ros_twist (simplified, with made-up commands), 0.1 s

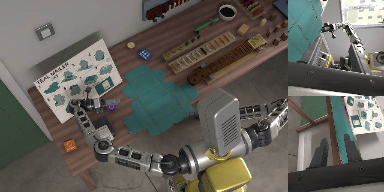R 326 -41 3, 37 92 -13, 22 5 97, 32. L 466 338 175, -12 -98 -16, -34 -11 93, 55. Base. Camera -226 448 1638, 42 -15 -90, -33 -94 1

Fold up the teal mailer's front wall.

right_twist: {linear: {x: 0.030, y: 0.118, z: -0.008}, angular: {x: -0.02, y: -0.22, z: -0.09}}
right_gripper: {position: 0.032}
left_twist: {linear: {x: 0.000, y: 0.000, z: 0.000}, angular: {x: 0.00, y: 0.00, z: 0.00}}
left_gripper: {position: 0.055}
cmd_vel: {linear: {x: 0.000, y: 0.000}, angular: {z: 0.00}}
